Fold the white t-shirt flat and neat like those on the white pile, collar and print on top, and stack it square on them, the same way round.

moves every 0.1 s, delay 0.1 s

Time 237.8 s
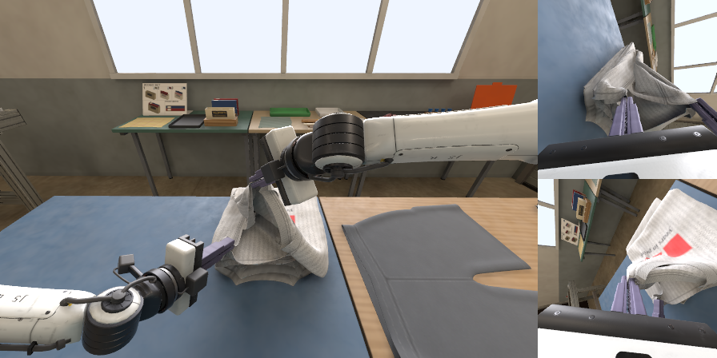C532 R494567356456562565535579449004e594514287 L478604342543538582518408534002e382548273 E500531

R501498500 L499496498
R501496499 L498493497
R502494499 L497489497499501501500
R503493499501499500500 L496487497
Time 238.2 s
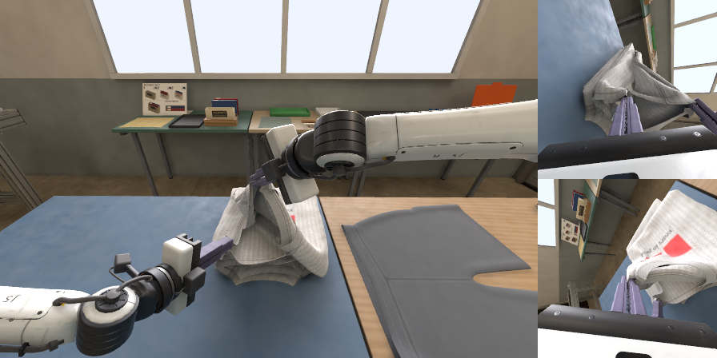C532 R494566356456562565535579449004e594514287 L477601341543538582518408534002e381547272 E500531

R503492499 L495486496
R503491499500499500500 L495484495499501500500
R504490499500498500500 L493481495498501501500
R505490499e506494494 L493480494498501501500e492482486
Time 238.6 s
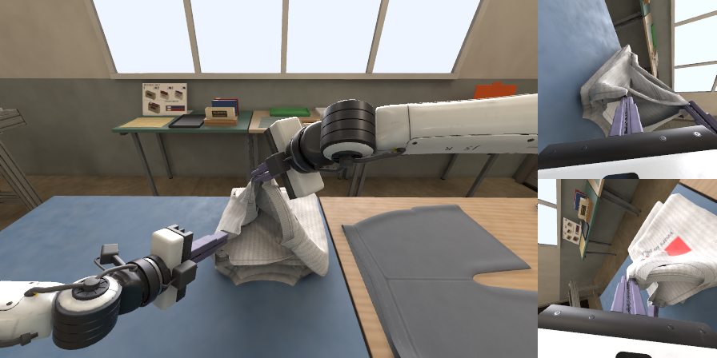C532 R496562355454561564536579450004e596512285 L475595339544540580519408535002e378542268 E500531

R505490498501499501500 L492480495498501501500e490483484
R504489498 L490480495498502501500e491484481
R504488498501498500500 L489480494498502501500
R505488498 L489479494498502501500
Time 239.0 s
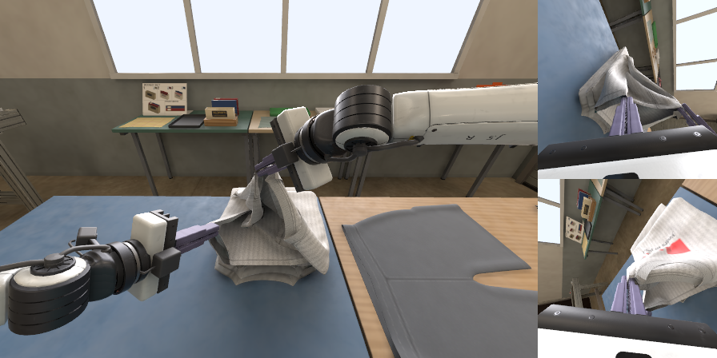C532 R498558354453560564536580451004e598511283 L471586336545543578522410537002e374535261 E500531

R505489497500498500500 L489479495498502501500
R505489497501498501500 L488480495498503501500e489500474
R505489498 L487480494499503501500e491505474
R504489497501499500500 L487480495499503501500e491506475
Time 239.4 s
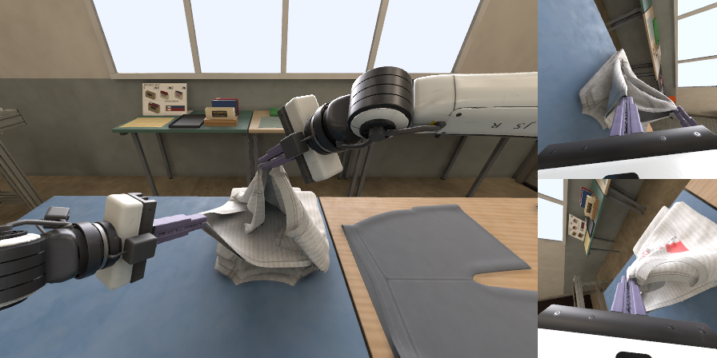C532 R500553353451559564537581453004e602510280 L466577334547546575524411539002e369532250 E500531

R505489497500498500500 L487481495498503501500
R505490498 L487483496498503501500
R504491498501499501500 L488484496499503501500
R503492497501499501500 L488486497499503501500
